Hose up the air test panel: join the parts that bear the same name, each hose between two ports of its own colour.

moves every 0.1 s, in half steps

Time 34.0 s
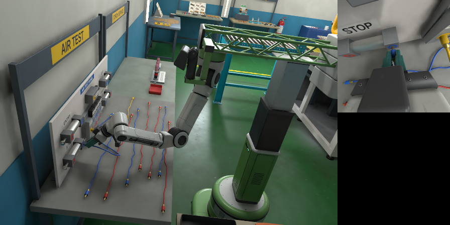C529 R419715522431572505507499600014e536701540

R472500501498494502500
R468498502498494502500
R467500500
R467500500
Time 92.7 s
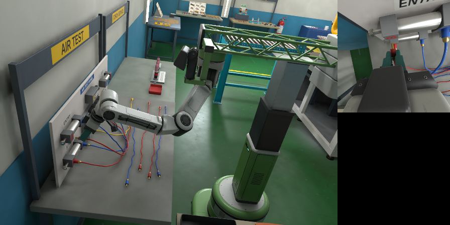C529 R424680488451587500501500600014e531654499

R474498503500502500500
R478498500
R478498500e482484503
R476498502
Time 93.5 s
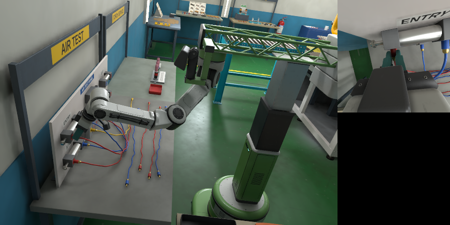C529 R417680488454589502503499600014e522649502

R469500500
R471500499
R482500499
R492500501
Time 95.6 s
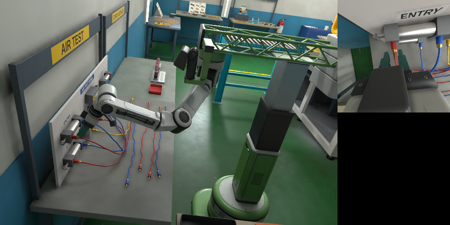C529 R424674488451587497495500600026e530651498

R574506506500462500500
R583524511500460500500
R590538514500460500500
R594548515502460500500e576556504
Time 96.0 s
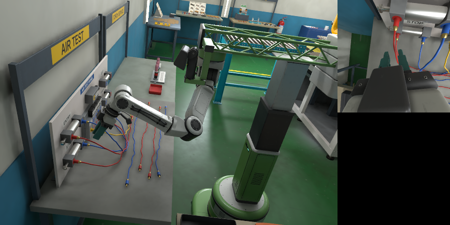C529 R441678490453587483467500594026e545660497

R596552514502460500500e575556510
R596556514500460500500e571558519
R592556515500460498500e566558526
R590558516502458498500e563556531
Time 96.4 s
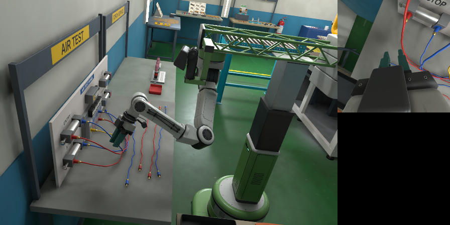C529 R461690493459586470441500581026e561672500

R588558516502458500500e560556536
R589556518500460500500e558556540
R587556518500460498500e555554545
R585556517502460498500e552550549
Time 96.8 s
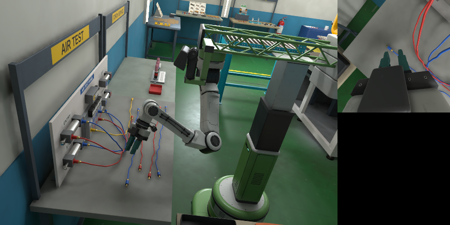C529 R479701497469586460420499560026e573684509

R583556517502460498500e550546552
R581556517500460498500e549544554
R575556518500460498500e545540555
R566558516500460500500e537536554
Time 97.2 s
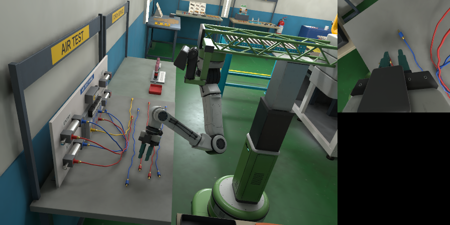C529 R496713500482586453406499534026e584693520

R551558513500460500500e525530548
R539556511500462498500
R522552508502470498500
R509548506502478500500
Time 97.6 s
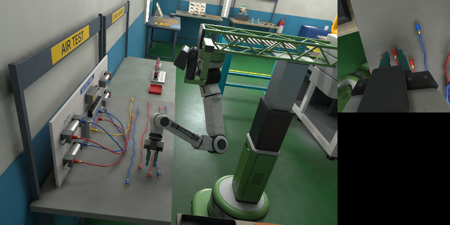C529 R504725502495586450400499509026e587699529

R501536504500488500500
R496522503
R496508501500498500500
hold
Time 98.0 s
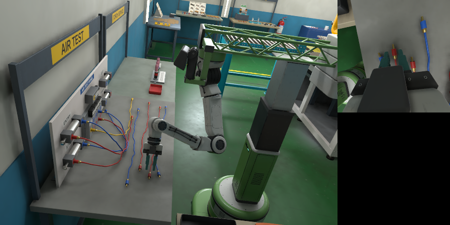C529 R504730503498586450400499503026e587701532

hold
hold
R500508498
R500518498
R500528498500502498500
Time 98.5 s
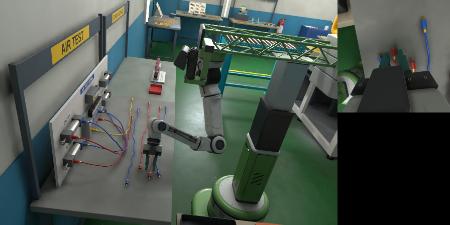C529 R504732503498586450400499503026e587701532

R500534498
R502530498
R502518500
R500508500
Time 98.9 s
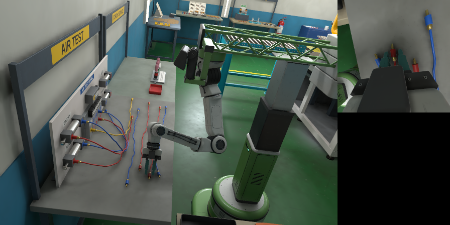C529 R504738502498586450400500503026e588701533

hold
hold
R500498502502500500474
hold
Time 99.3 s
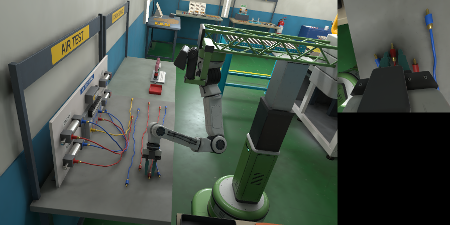C529 R504738502498587450400500503026e588701533

hold
hold
hold
hold
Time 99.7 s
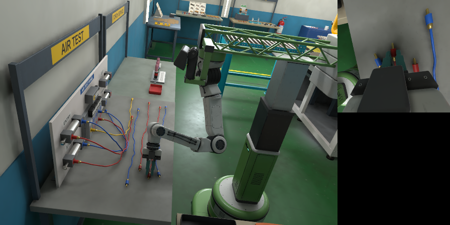C529 R504738503498587450400500503014e588701533

hold
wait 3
R500494500
R498484500500502500500
R495466505500508500500
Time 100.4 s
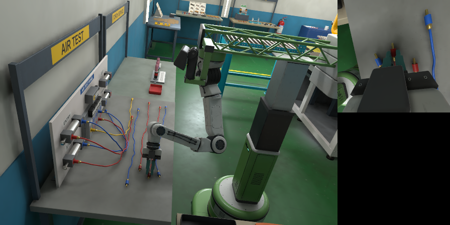C529 R503737503498587451400500504014e587701533

R488450512498516500500
R474446525500526500500
R459448540500534500500
R447450555500538500500
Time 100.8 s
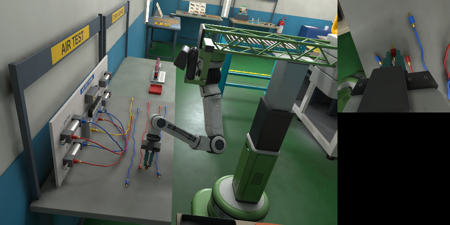C529 R498727508490587451402500521014e585699529

R439454564500538500500
R431456574500538500500
R427456577500538500500
R427456579500538500500
